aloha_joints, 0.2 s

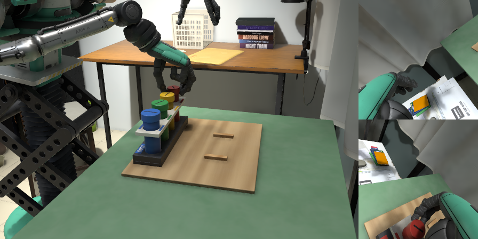R joints 56 59 -48 119 62 -67 20, 503 -160 111, -1 3 -100, 85 52 1, 27, tips 14 25 124, 25 67 125, 7 66 124, -10 43 56, -22 42 51. L joints 97 56 -70 123 65 -90 63, 495 154 240, 0 0 -100, -100 0 0, 96, tips 15 12 123, 21 -106 124, 4 -106 125, -13 -107 122, -28 -104 102. Torso joints 209. Camera 736 -928 378, -25 88 -40, 96 26 -3
[1.688, 0.984, -1.224, 2.150, 1.126, -1.564, 1.102, 1.00, 0.015, 0.012, 0.123, 0.021, -0.106, 0.124, 0.004, -0.106, 0.125, -0.013, -0.107, 0.122, -0.028, -0.104, 0.102, 0.978, 1.032, -0.830, 2.078, 1.085, -1.164, 0.356, 0.28, 0.014, 0.025, 0.124, 0.025, 0.067, 0.125, 0.007, 0.066, 0.124, -0.010, 0.043, 0.056, -0.022, 0.042, 0.051, 0.209]

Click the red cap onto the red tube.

[1.687, 0.983, -1.225, 2.149, 1.126, -1.563, 1.102, 1.00, 0.015, 0.012, 0.123, 0.021, -0.106, 0.124, 0.004, -0.106, 0.125, -0.013, -0.107, 0.122, -0.028, -0.104, 0.102, 0.976, 1.033, -0.831, 2.076, 1.087, -1.164, 0.353, 0.30, 0.014, 0.024, 0.124, 0.025, 0.069, 0.125, 0.006, 0.067, 0.124, -0.010, 0.043, 0.055, -0.021, 0.041, 0.051, 0.209]
